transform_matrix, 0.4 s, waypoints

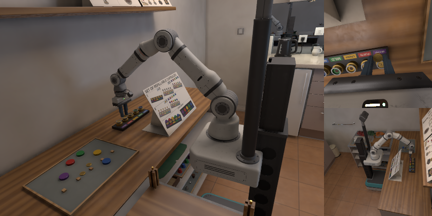R 646 44 105, -1 1 -100, 11 99 1, 24. Base. Camera -135 900 625, 47 -79 -40, -87 -48 -8
matrix: -0.994 0.110 -0.008 0.646 0.110 0.994 0.006 0.044 0.009 0.005 -1.000 0.105; gripper: 0.024
base: 0.000 0.000 0.000

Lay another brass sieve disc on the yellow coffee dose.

matrix: -0.994 0.111 -0.006 0.685 0.111 0.994 0.003 -0.044 0.006 0.002 -1.000 0.100; gripper: 0.019
